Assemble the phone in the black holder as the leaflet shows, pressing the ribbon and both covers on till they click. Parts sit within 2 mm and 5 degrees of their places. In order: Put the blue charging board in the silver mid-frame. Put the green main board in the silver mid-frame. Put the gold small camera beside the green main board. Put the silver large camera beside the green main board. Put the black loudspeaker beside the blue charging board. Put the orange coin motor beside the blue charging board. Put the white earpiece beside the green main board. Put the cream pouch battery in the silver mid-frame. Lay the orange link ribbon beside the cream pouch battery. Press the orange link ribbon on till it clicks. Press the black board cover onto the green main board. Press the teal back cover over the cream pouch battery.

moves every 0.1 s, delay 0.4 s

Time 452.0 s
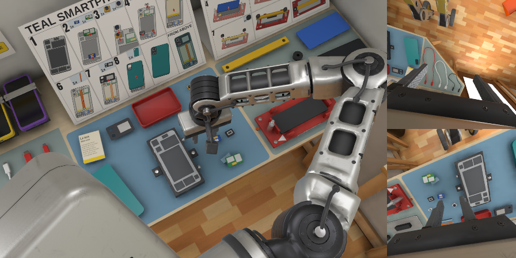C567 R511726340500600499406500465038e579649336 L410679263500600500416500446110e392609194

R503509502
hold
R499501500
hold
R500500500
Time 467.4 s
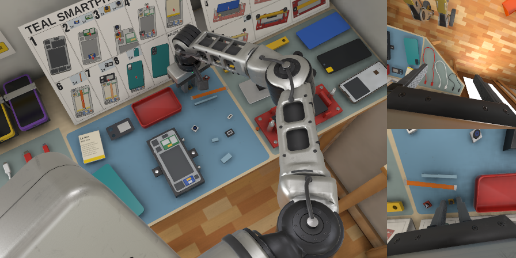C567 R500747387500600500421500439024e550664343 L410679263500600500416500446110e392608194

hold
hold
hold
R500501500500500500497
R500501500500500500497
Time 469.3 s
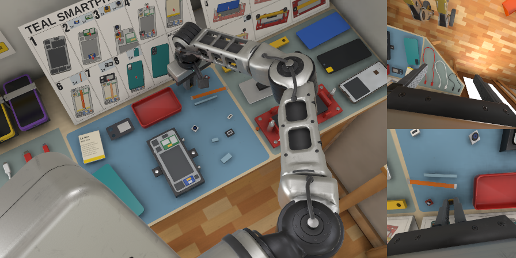C567 R500743387500600500421500439012e551662343 L410679263500600500416500446110e392608194

R482500454499504500500
R480500454500504500500
R480500454500505500500
R481500453499505500500
R481500454499504500500
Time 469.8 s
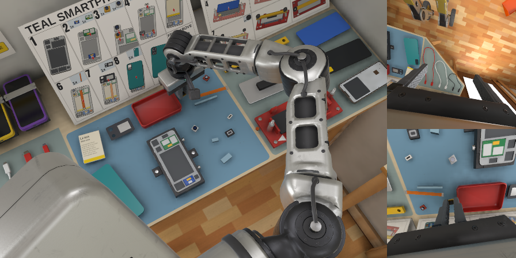C567 R495737373500600500418500442012e555657343 L410679263500600500416500446110e392608194

R482501457500504500500
R486503465500503500500
R491505475499502500500
R495506487
R498506495
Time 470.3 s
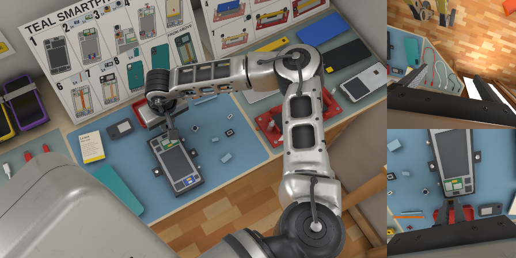C567 R484737349500600500414500449012e551656343 L410679263500600500416500446110e392608194

R500504499
hold
hold
R500503500
R500506500501501501500
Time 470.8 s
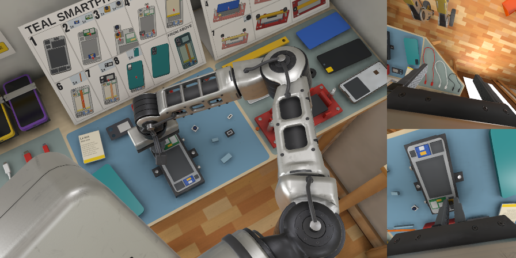C567 R480739337500600500412500452012e547659343 L410679263500600500416500446110e392608194

R500507500
R500505501500500500500
hold
R500501500
Re498498500
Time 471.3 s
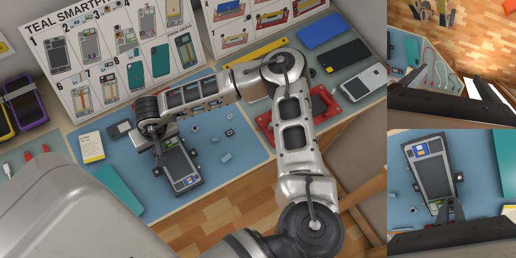C567 R480741337500600500412500452012e547659343 L410679263500600500416500446110e392608194

hold
hold
R500501500500500500510
R500501500500500500506
hold
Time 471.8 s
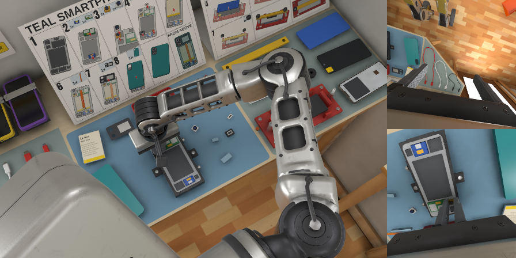C567 R480742337500600500412500452012e546659343 L410679263500600500416500446110e392608194

hold
R500500500
R500496500
R501491501
R506489504500497500500
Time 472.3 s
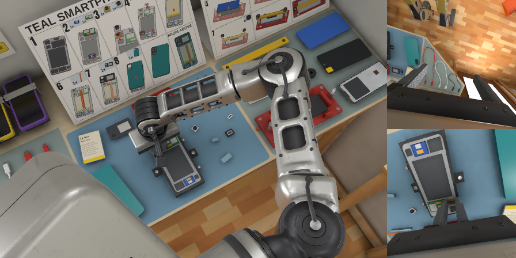C567 R480742337500600500412500452018e546659343 L410679263500600500416500446110e392608195

R512490509500493500509
R521494516500488500500
R529498522500484500500
R534500524500482500500
R534501525500482500500
R531504522500483500500
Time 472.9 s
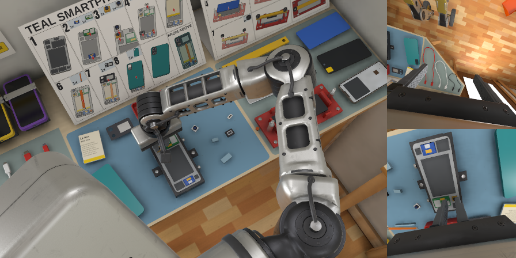C567 R482738339500600500415500448028e549657344 L410679263500600500416500446110e392608195

R525507519500486500500
R516508512500491500500
R508507506500496500500
R503504502
hold
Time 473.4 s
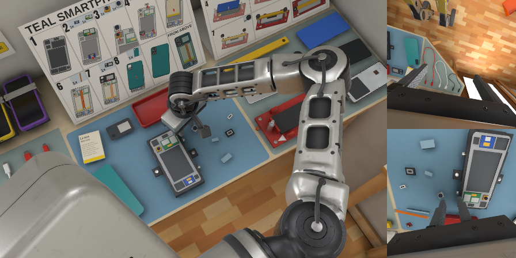C567 R499738351500600500435500424027e565655341 L410679263500600500416500446110e392608195

hold
R500506500
R500512500500501500500
R500514499
R500511499
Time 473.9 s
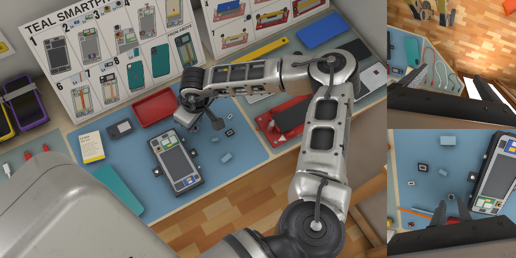C567 R503741355499600500441500419027e568656340 L410679263500600500416500446110e392608195

R500508500
R500505501
R500502500
hold
R500500499500500499483
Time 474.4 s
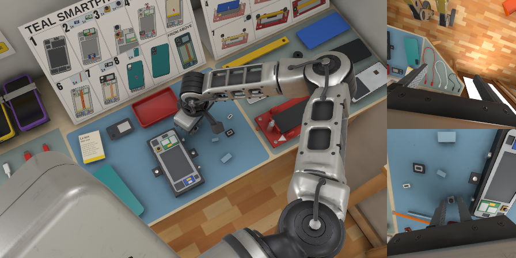C567 R504746354500600500440500420027e567658340 L410679263500600500416500446110e392608195

R500500500
hold
hold
hold
R500501500
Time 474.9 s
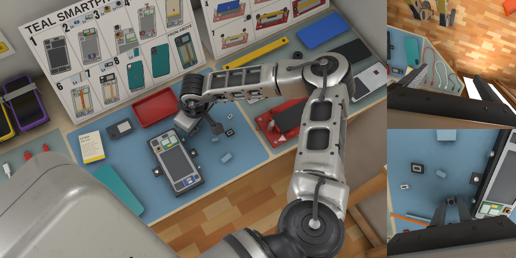C567 R503747354500600500440500420015e566659341 L410679263500600500416500446110e392608195

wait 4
R500495500
R500489500e504492500
R499481500e505488500
R497478499500502500500
R490481495500505500500
R481488491500509500500
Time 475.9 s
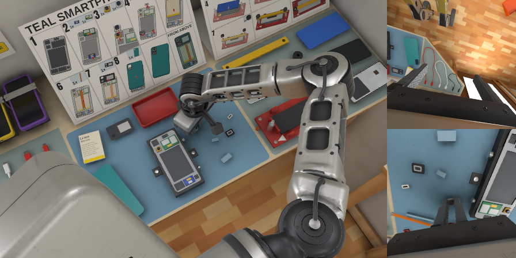C567 R503745355500600500440500420015e566658341 L410679263500600500416500446110e392608195

R470494486500514500500
R462498484500517500500
R460500482500518500500
R461501482500518500500
R469503485500515501500
